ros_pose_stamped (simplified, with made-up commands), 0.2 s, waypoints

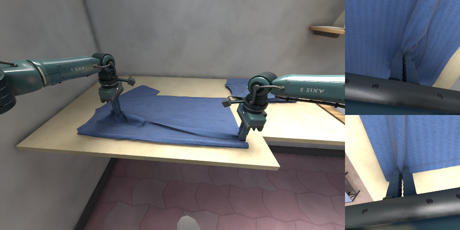R 517 -219 812, 0 0 -100, 100 2 0, 5. L 599 297 836, 0 -1 -100, -100 0 0, 3. Base. Head 5 37. Camera 116 8 1190, 80 7 -60, 9 -100 0
right_pose: {position: {x: 0.5167, y: -0.2187, z: 0.8119}, orientation: {x: -0.701, y: -0.713, z: 0.002, w: 0.001}}
right_gripper: {position: 0.0052}
left_pose: {position: {x: 0.5987, y: 0.2972, z: 0.8363}, orientation: {x: 0.706, y: -0.708, z: 0.003, w: 0.002}}
left_gripper: {position: 0.0033}
base: {forward: 0.0000, left: 0.0000, turn_left: 0.000}
head: {pan: 0.093, tilt: 0.640}

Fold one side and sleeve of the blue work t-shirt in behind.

right_pose: {position: {x: 0.5136, y: -0.2180, z: 0.8149}, orientation: {x: -0.702, y: -0.713, z: 0.002, w: 0.001}}
right_gripper: {position: 0.0070}
left_pose: {position: {x: 0.5794, y: 0.2994, z: 0.8663}, orientation: {x: 0.706, y: -0.708, z: 0.002, w: 0.003}}
left_gripper: {position: 0.0004}
